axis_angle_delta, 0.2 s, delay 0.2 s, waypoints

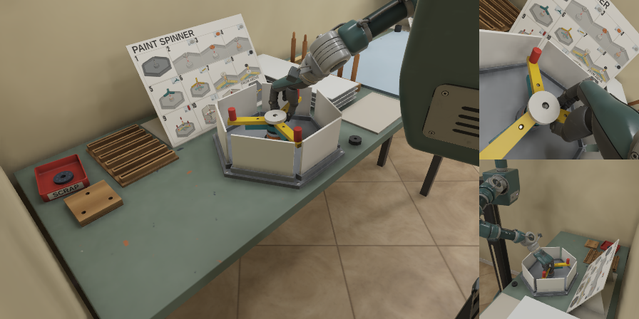R 441 -329 76, 4 1 -100, 98 -21 4, 22, tips 14 31 125, 23 66 127, 4 69 129, -10 43 56, -23 47 102. Base. Camera 69 386 529, 48 -64 -60, -82 -57 -5

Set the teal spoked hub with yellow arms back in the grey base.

position: 0.0 0.0 -0.5; rotation: 0.75 -0.62 -0.22 0.1; gripper: 0.8; thumb: 0.3 1.6 -0.5; index: -0.1 -1.1 -0.3; middle: 0.0 -0.6 -0.2; ring: 0.0 0.0 0.0; little: -0.1 0.1 0.1
base: 0.1 0.0 0.1
